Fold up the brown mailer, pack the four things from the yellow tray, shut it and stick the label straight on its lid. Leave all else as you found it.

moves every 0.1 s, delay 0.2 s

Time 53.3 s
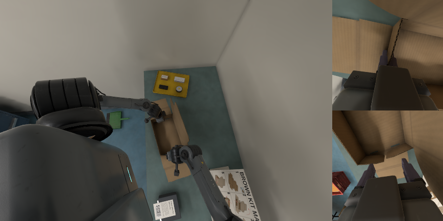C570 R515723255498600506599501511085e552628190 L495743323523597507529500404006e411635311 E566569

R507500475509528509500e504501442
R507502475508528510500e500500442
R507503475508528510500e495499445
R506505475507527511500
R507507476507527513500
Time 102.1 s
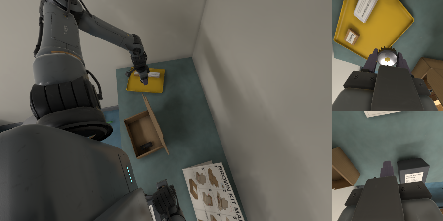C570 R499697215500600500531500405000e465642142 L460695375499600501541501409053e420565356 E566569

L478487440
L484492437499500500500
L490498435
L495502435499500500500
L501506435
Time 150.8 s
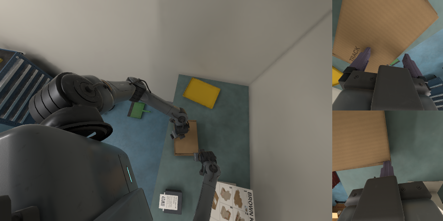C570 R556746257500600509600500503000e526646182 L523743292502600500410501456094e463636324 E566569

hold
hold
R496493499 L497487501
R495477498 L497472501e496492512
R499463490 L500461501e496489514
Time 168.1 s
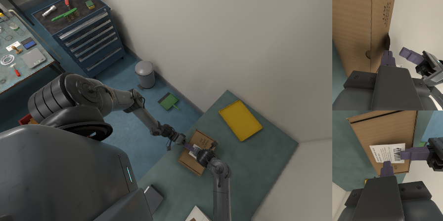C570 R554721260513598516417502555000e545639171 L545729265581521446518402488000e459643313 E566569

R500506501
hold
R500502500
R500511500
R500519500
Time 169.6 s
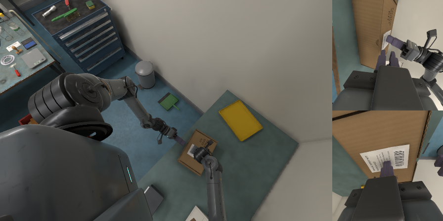C570 R554735263514598516416503555000e543638179 L530727275580526447522404485014e450636326 E566569

R503504497500501500540 L501500500500500500540
R505504495500501499540 L502500499500500500540
R504504496500500499540 L501500498500500500540
R503504496499500500536
hold
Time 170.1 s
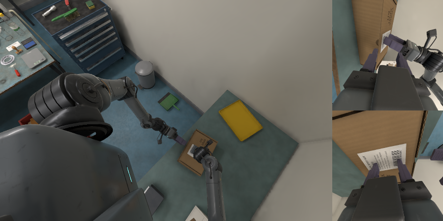C570 R554735264513598516417502555061e543638179 L530727275581526447522403485062e450636326 E566569

hold
R503504496
R502501497500500500505 L499499501
R501487497 L493497505
R499469497 L485495509e494493509
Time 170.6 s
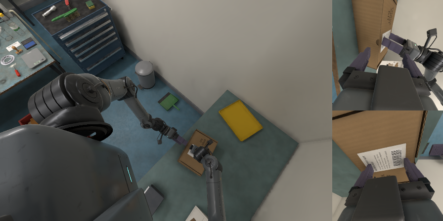C570 R554735264513598515417503555093e543638179 L530726275581526447522403485094e450636326 E566569

R493457493e500503479 L481495512
R490458487e496506477 L483495512
R493474489 L489497506
R498491497
hold
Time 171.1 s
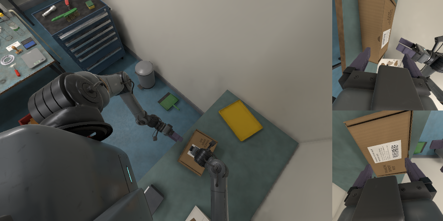C570 R551717259513598516417502555094e543639171 L522724280581526447522404485094e446633331 E566569

hold
hold
hold
hold
hold
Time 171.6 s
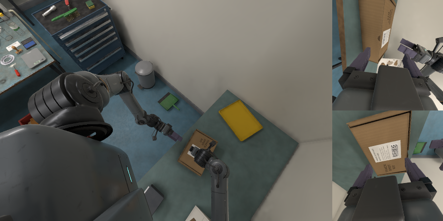C570 R551717259513598516417503555094e543640170 L522724280581526447521403485094e446632331 E566569

hold
hold
hold
hold
hold
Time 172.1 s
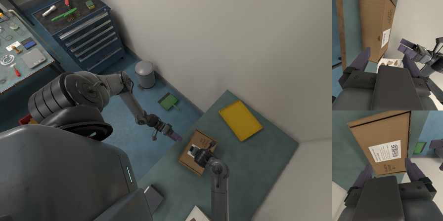C570 R551717259513598515417503555094e543640170 L522724280581526447521403485094e446632331 E566569

done
